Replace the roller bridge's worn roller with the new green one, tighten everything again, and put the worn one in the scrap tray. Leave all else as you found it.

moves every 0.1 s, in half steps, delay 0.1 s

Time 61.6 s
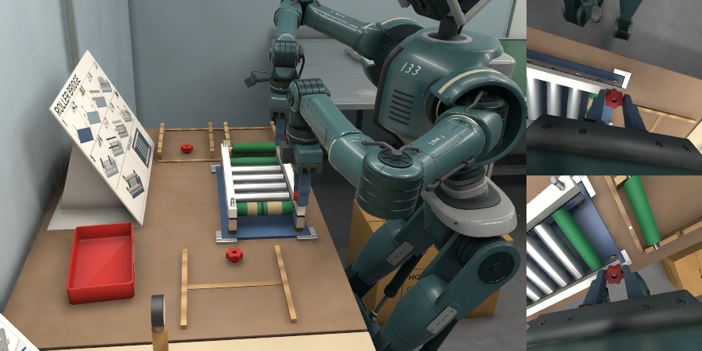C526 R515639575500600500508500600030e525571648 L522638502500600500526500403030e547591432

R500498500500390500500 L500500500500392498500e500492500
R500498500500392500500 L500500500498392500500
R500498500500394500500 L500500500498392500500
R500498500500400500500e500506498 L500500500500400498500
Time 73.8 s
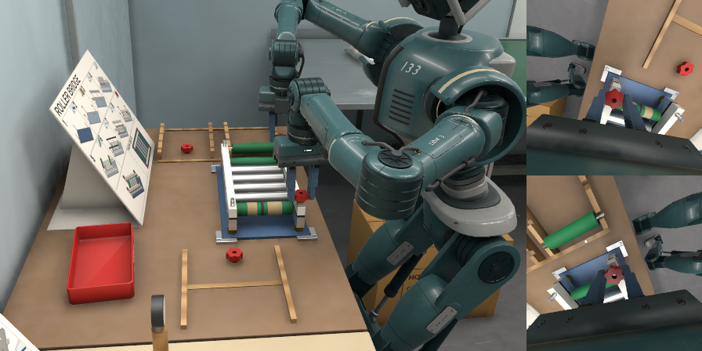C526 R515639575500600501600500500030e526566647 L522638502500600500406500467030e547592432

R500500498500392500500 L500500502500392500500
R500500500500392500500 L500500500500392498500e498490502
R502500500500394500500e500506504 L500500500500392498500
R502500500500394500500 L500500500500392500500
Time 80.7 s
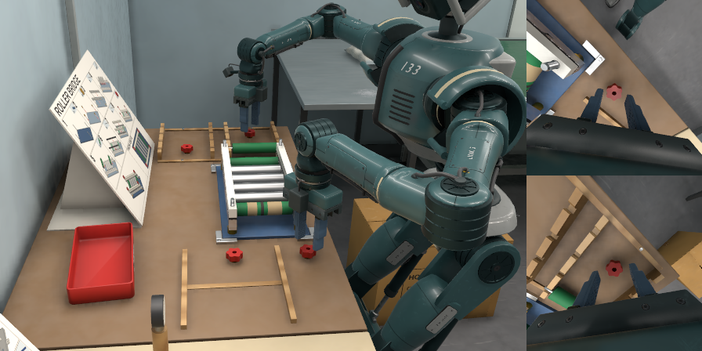C526 R496650627500600500546500589052e553585674 L525647481500600500562500421039e568594419

R498440446500468498500 L478428528500548500500
R497452426500456498500 L465458545498558500500
R498460416500450500500e445468464 L456484557500564500500e429490545
R498468422500452500500 L450498564500568500500e427496551
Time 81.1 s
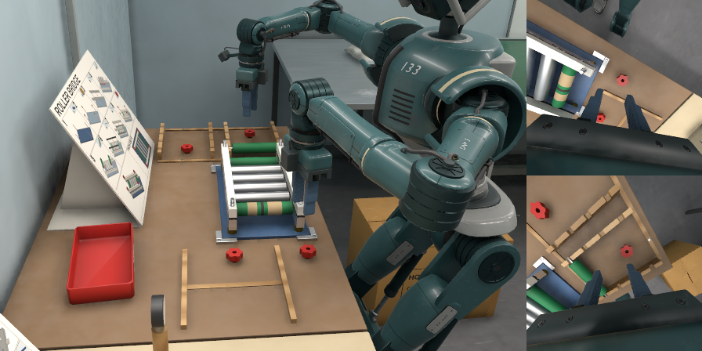C526 R496636616500600500525500597044e547580670 L521632487500600500531500405039e559590423

R499472434500460500500 L452502564500568500500e433500551
R498480450500470500500 L453502566500568500500e438500557
R498486468500480500500 L451502566500568502500
R499494484500490498500 L451502566502568502500
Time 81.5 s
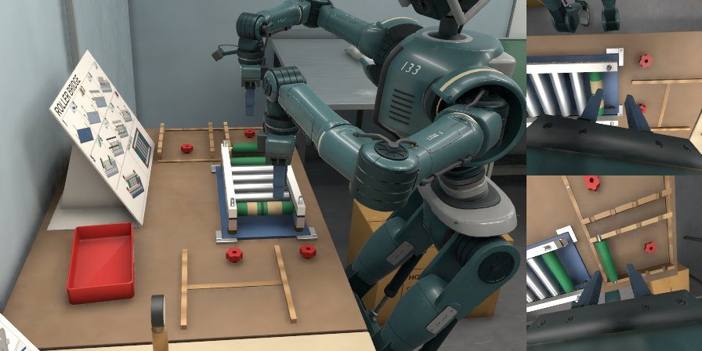C526 R496630601500600500494500600044e538575663 L510632501501600500480500402039e544589435

L451502566502568502500
L450502564500568502500
L450502564500568500500
L450500564500568500500
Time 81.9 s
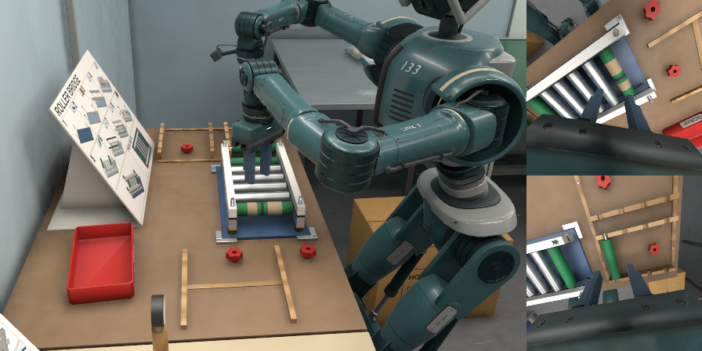C526 R495629599501600501490499599044e536574662 L499632515500600500433500426039e533589449

R500500500 L452500564502566502500
L456500557502562502500
L461502549500554502500
L471500538500540502500
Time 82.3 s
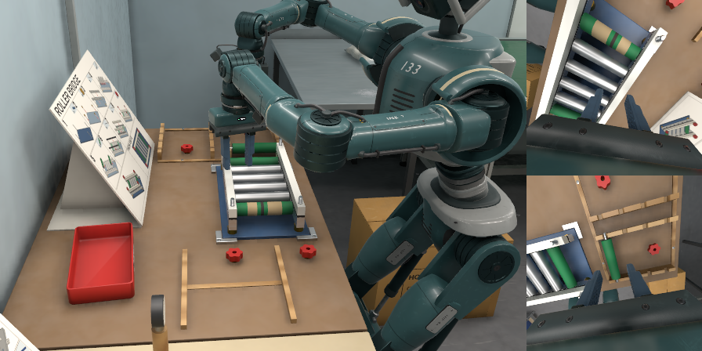C526 R495629599501600500490500600044e536574662 L489632529501600500406501467039e526588464

L480500525502526502500
L491500511502512502500
L498500502500504500500
L500500502
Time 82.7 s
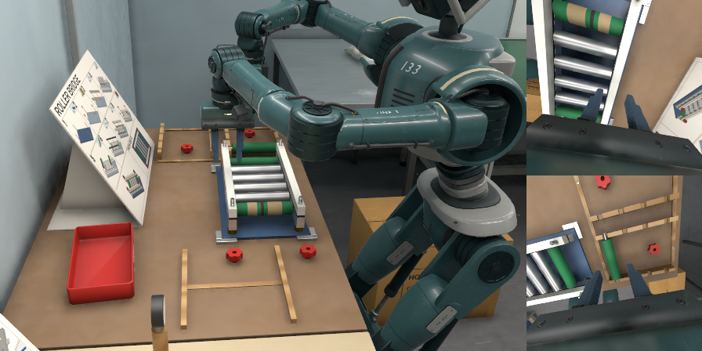C526 R495629599501600500490500600044e536574662 L484633535500600500401500488039e523588471

hold
hold
hold
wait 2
L500516498500500500490
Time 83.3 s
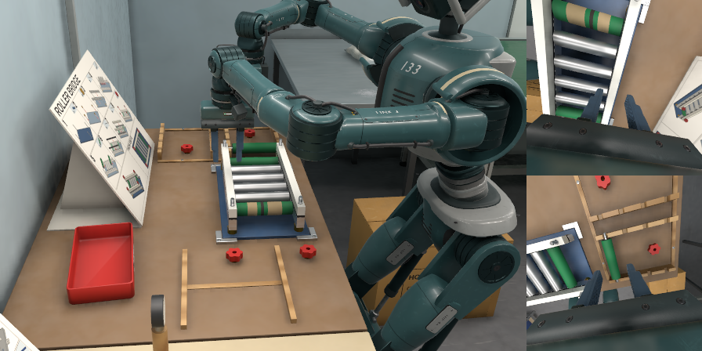C526 R495629599501600500490500600044e536574662 L484633535500600500401500488039e523588472

L502532498
L502542500
L502542500
L500536500
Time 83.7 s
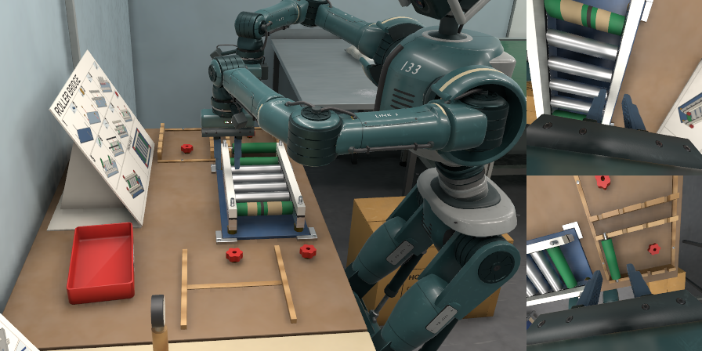C526 R495629599501600500490500600044e536574662 L484638535500600500401500488029e524591471

L500524500
L500512500
L500504498
hold
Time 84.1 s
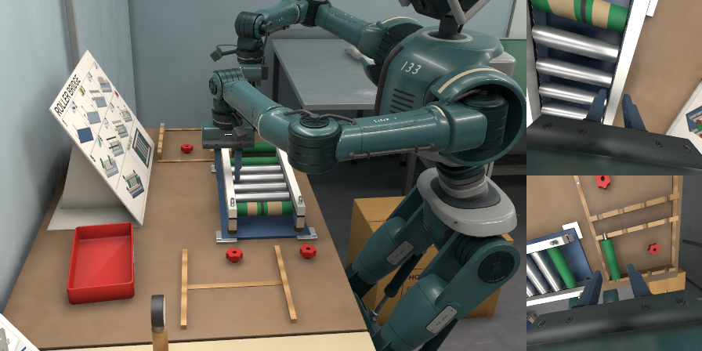C526 R495629599501600500490500600044e536574662 L484644535500600500401500488029e524594471

L500500500
hold
L500502500
L500506500
L500510500
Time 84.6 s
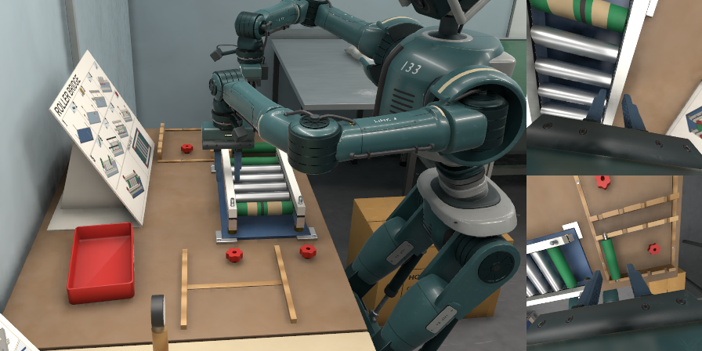C526 R495629599501600500490500600044e536574662 L484645535500600500401500488029e524594471

L500508500
L500508500
L500508500
L500510500
